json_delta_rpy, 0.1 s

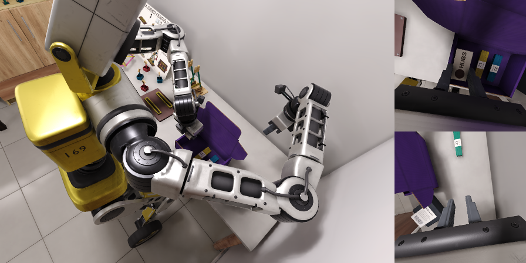R 498 -240 215, -3 21 -98, 99 13 0, 24. L 286 -59 111, 23 4 -97, 17 -99 0, 32. Base. Camera 3 -394 783, 38 40 -83, 83 -55 11

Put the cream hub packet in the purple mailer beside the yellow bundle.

{"left": {"position": {"x": 0.2, "y": -5.0, "z": -17.4}, "rotation": {"roll": 0.0, "pitch": 0.0, "yaw": -0.3}, "grip": 0.24}}
